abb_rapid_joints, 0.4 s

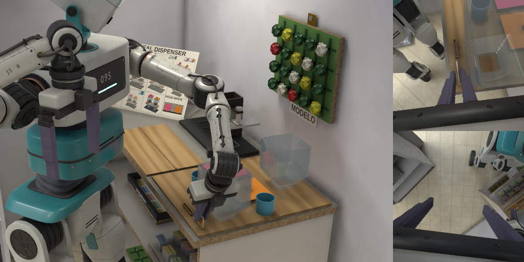R joints 153 74 -115 118 123 -113 47, 301 -345 380, 0 0 -100, 0 100 0, 128. L joints 80 -1 -104 59 99 -101 20, 411 59 49, -39 32 -87, 64 77 0, 14. Torso joints 397. Base. Camera 969 -1176 908, -39 83 -40, 90 43 2
T_ROB_R: MoveAbsJ [153.3,73.7,-115.4,118.1,122.6,-113.2,47.4], vmax, fine, tool0;
T_ROB_R: g_MoveTo 128.0;
T_ROB_L: MoveAbsJ [79.8,-0.8,-103.9,58.5,99.0,-101.2,20.2], vmax, fine, tool0;
T_ROB_L: g_MoveTo 13.8;
Set_torso [396.6];
Set_base [0.0,0.0,0.0];

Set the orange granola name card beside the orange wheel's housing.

T_ROB_L: MoveAbsJ [79.1,-1.0,-104.1,58.0,98.5,-100.6,19.9], vmax, fine, tool0;
T_ROB_L: g_MoveTo 0.0;
